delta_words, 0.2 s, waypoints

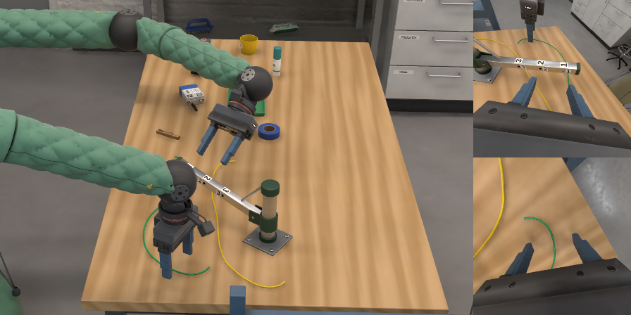R -110 1074 1218, 0 100 0, -45 0 -89, 77. L -41 990 1507, -48 57 -66, -81 0 58, 61. Camera 1956, 1 55 83, 100 -2 0

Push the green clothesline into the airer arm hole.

R right 5 down 1 near 1 ccw 3 close 40 L down 1 near 1
